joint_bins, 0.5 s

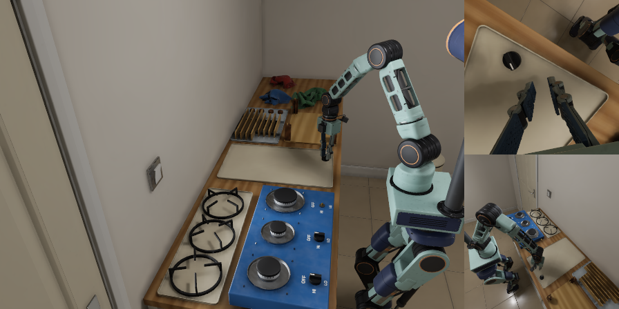R joints 43 29 -2 112 3 39 -93, 351 -314 932, 1 1 -100, -72 70 0, 26. Torso joints 391. Base. Camera 339 1294 1886, 24 -82 -51, -97 -25 -5

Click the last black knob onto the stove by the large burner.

151 151 132 90 125 143 93 48 128 128 128 128
